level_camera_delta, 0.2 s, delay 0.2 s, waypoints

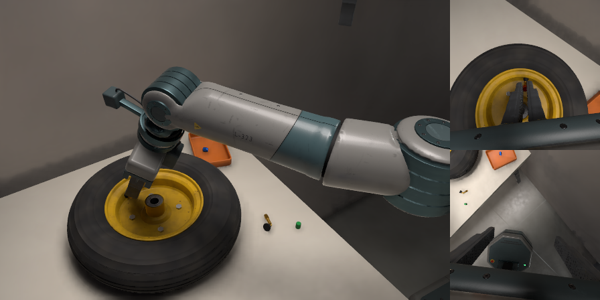R 249 324 838, 0 100 0, 30 0 95, 128. L -161 566 568, -36 91 23, 23 -15 96, 9. Camera 654, 1 64 77, 100 -1 0

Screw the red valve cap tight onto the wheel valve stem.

R500500500500500500500 L500499499500499500508
